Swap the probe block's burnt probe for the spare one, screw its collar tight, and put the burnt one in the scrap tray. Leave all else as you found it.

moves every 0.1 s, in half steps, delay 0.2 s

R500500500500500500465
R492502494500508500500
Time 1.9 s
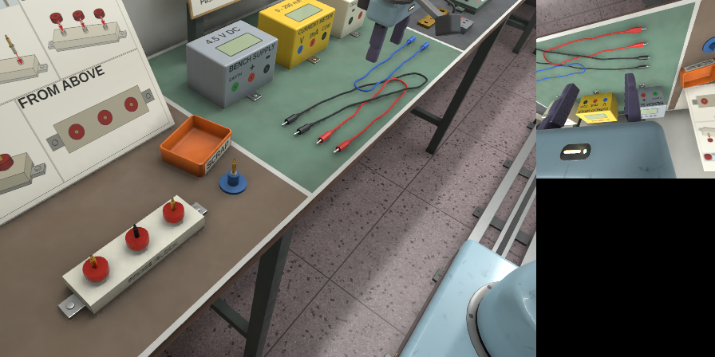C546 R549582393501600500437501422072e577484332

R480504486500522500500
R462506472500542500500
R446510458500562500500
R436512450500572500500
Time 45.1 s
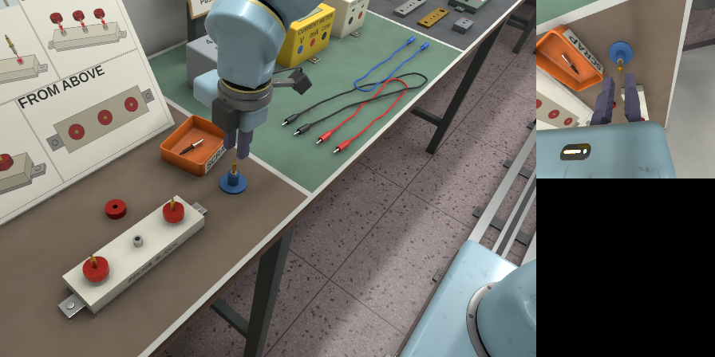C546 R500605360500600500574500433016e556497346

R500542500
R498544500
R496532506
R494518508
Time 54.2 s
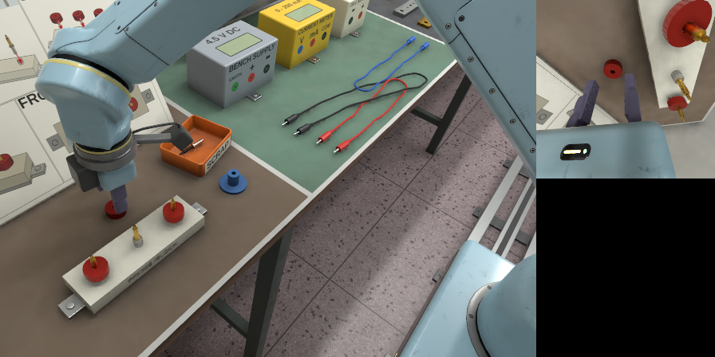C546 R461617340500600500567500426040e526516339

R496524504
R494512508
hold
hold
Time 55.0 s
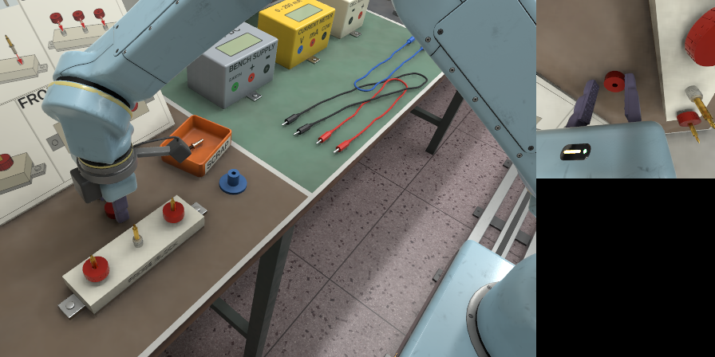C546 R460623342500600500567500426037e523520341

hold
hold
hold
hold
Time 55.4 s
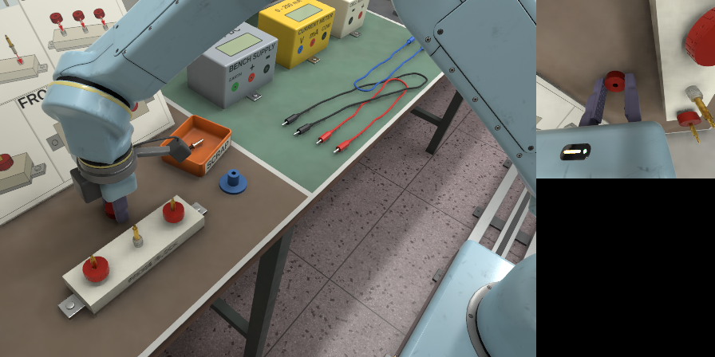C546 R460623342500600500567500426026e523520341

hold
R500484500
R500466498
R502444496
R504432496500496500500
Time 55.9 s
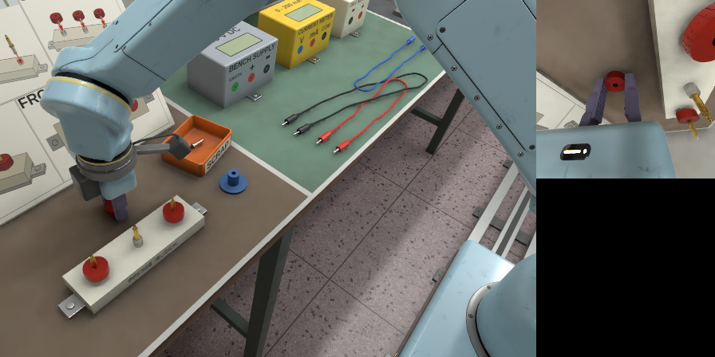C546 R460621342500600500567500426026e524520340

R508436492500472500500
R512452488500444500500
R514468486500420500500
R514478486500406500500
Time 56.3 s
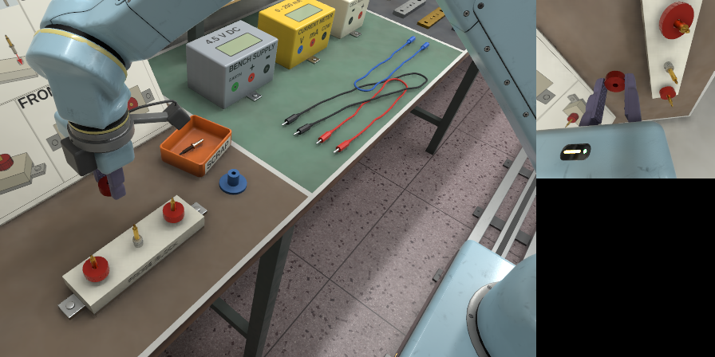C546 R461607340500600500577500436026e529513339

R514486484500400500500
R516488482500398502500
R516490482500396502500
R516494482500398500500
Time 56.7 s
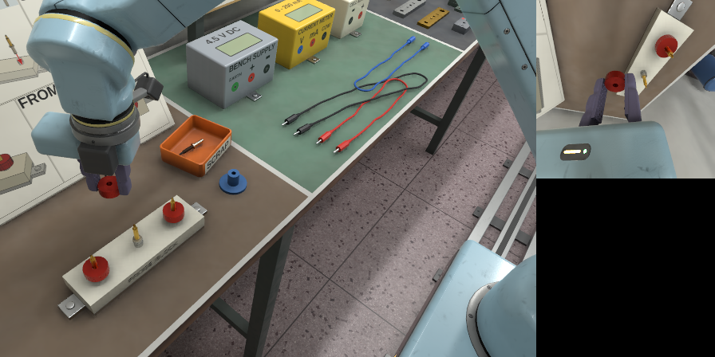C546 R464603337500600500600500502026e533510342

R514496484500400500500
R516496484500400500500
R516498484500406500500
R516502482500420500500
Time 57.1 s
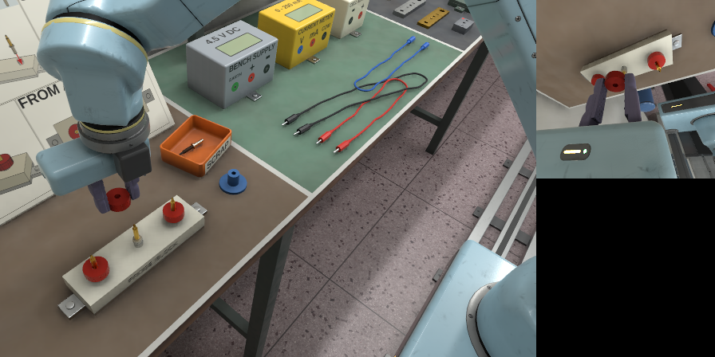C546 R468601333500600500570500571026e537510346

R510522488500452500500
R506540494500484500500
R500540498
R500524500
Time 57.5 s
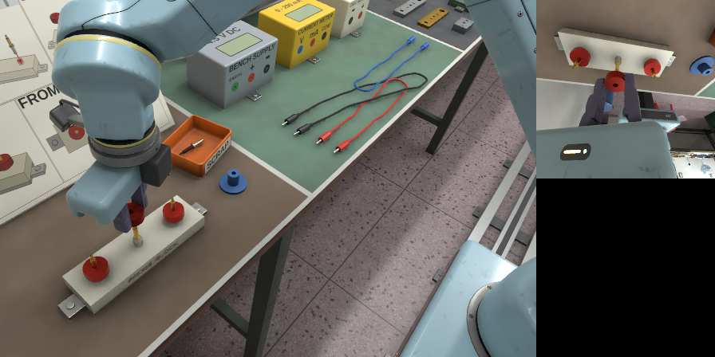C546 R470606330500600500529500596026e537512350

R500510500
hold
hold
hold
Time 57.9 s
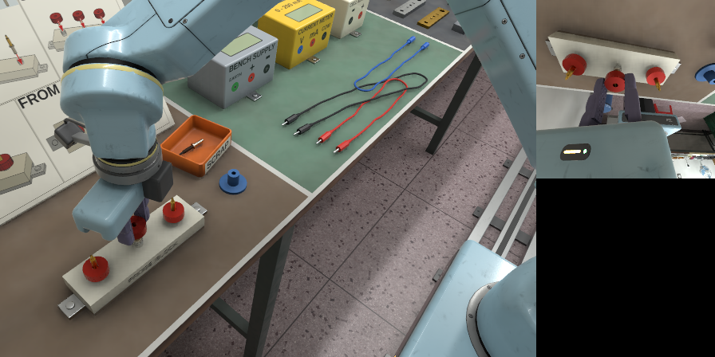C546 R471609330500600500529500596026e536513350

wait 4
R500502500
hold
R500502500
R500504500e500506508
R500508500
R500510502
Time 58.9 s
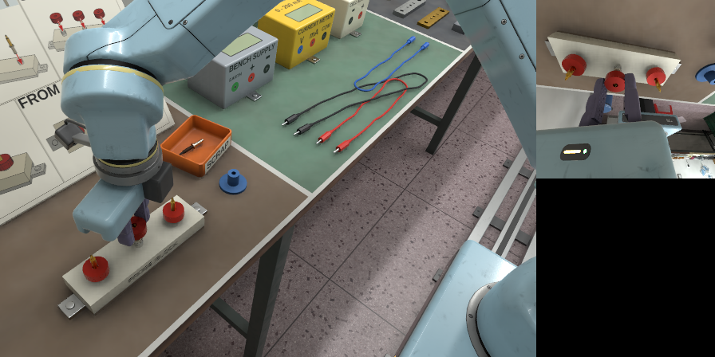C546 R470609330500600500529500596026e535514351

R500510500
R500510500
R500510500
R500510500
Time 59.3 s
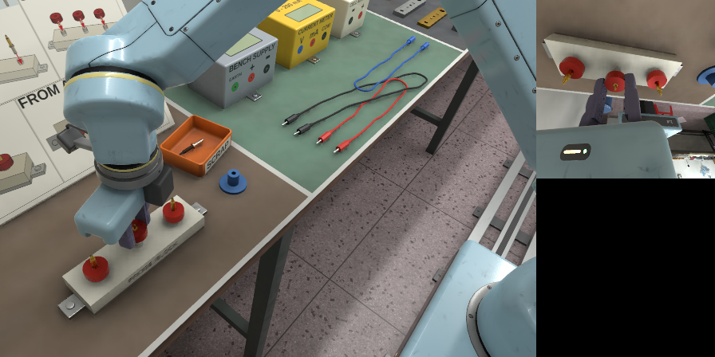C546 R471612330500600500530500596026e535515351

R500512500
R500512500
hold
R500500500
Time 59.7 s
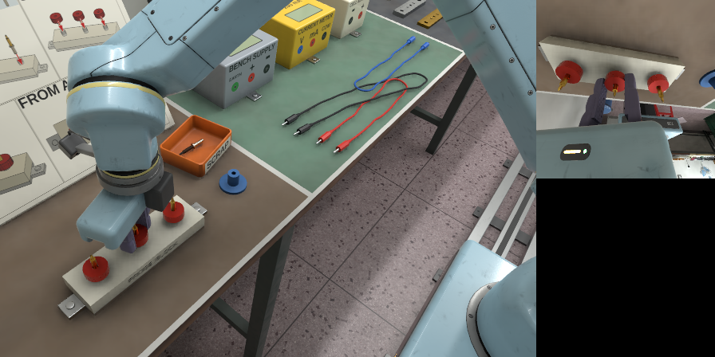C546 R471614330500600500529500596026e534516352

hold
hold
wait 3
R502500500500522500500
R506502498500548500500
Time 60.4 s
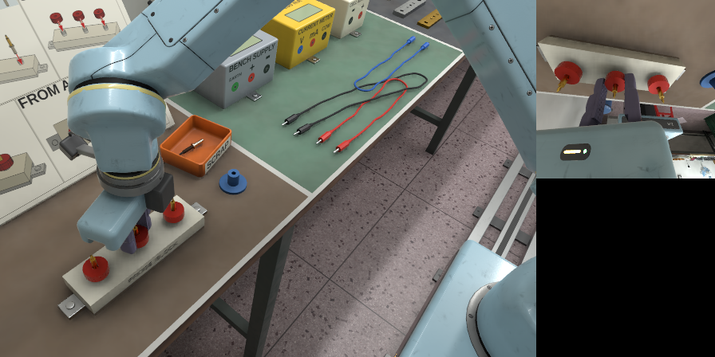C546 R471614330500600500529500596026e534516352

R508502496500574500500e498474462
R508502492500594498500e496470452
R508502490500606498500
R506502490500606500500
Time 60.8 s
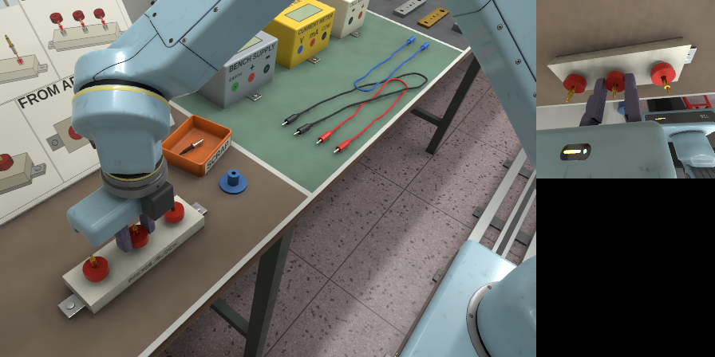C546 R472614329500600500566500575026e534513348

R504502488500608500500
R502502488500610498500
R500502488500614498500
R496502488498614498500
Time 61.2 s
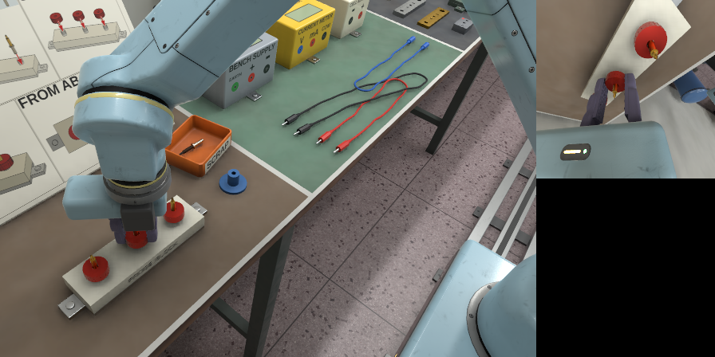C546 R473614327500600500600500493025e532508336

R494502488498614498500
R492502490498614498500
R490502492498614498500
R488502494498618498500
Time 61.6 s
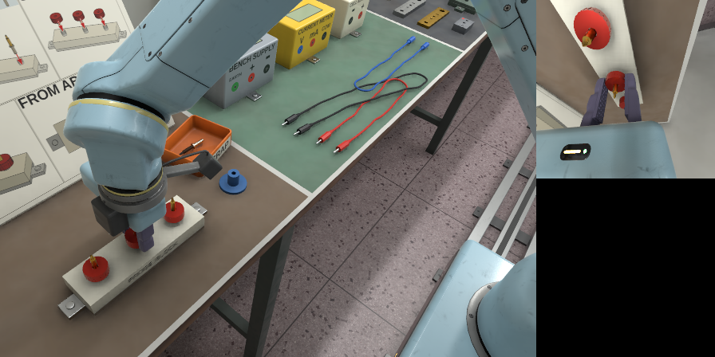C546 R472614324499600500560501420025e530506327

R488502498498618498500
R486502500498618498500
R488502502498616498500
R488502506498616498500
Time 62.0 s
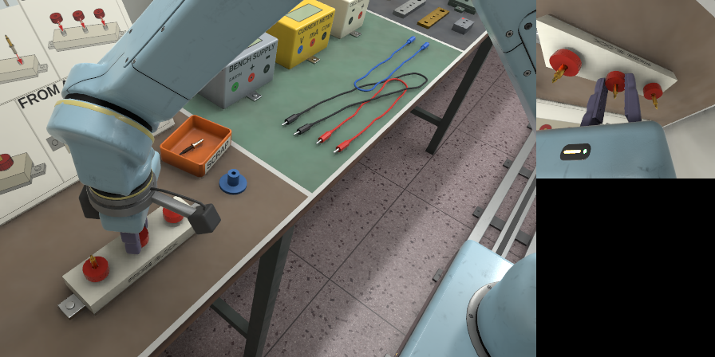C546 R469614324499600501486501401025e528506319

R490502508496618500500
R492502510498616500500
R494502512498616500500
R496502512498616500500
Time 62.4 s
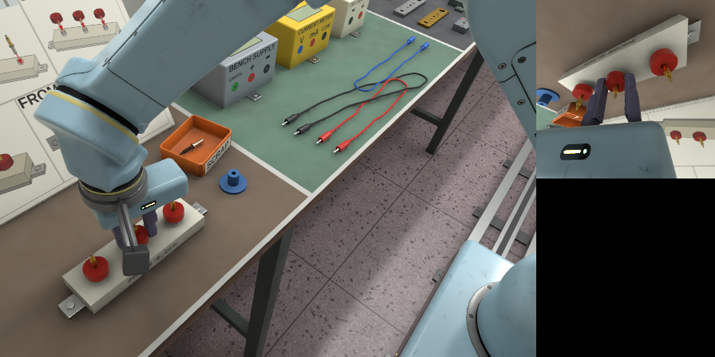C546 R467614325500600500414500449025e525507311

R500502514498618500500
R502502512498616500500
R506502512498618498500
R508502510498616498500
